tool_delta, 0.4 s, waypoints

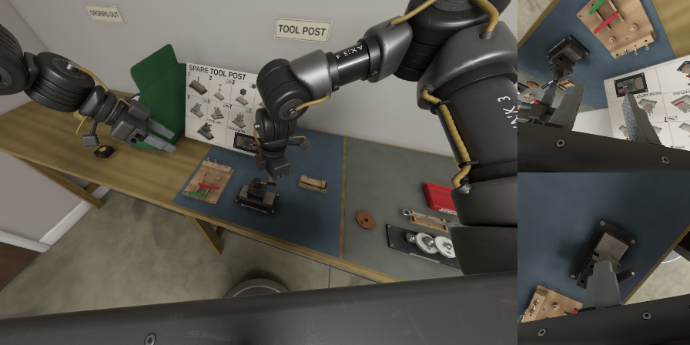R 35 435 321, 0 100 1, 42 1 -91, 0. L -244 314 361, 54 82 21, -37 0 93, 50. Base. Head -4 51. Camera 558, 0 78 62, 100 0 0

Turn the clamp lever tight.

R454522500500500500500 L499499500500500500500 B500500500
